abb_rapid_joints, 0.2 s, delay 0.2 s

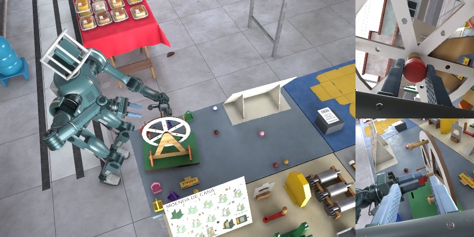R joints 142 58 -120 132 -124 57 79, 494 -185 382, 89 16 -42, 17 -98 0, 46. L joints 53 -6 -34 58 -83 42 -154, 618 -165 248, 29 -96 0, -3 -1 -100, 32. Torso joints 336. Base. Camera 1007 -1119 1631, -19 58 -79, 98 20 -9
T_ROB_R: MoveAbsJ [141.8,58.1,-120.4,132.0,-124.0,56.8,78.6], vmax, fine, tool0;
T_ROB_R: g_MoveTo 45.6;
T_ROB_L: MoveAbsJ [53.5,-5.7,-34.1,57.8,-83.1,42.4,-154.2], vmax, fine, tool0;
T_ROB_L: g_MoveTo 32.4;
Set_torso [336.0];
Set_base [0.0,0.0,0.0];

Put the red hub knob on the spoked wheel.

T_ROB_L: MoveAbsJ [53.6,-5.5,-34.4,57.8,-83.4,42.5,-155.2], vmax, fine, tool0;
T_ROB_L: g_MoveTo 58.4;
Set_base [0.0,0.1,0.0];
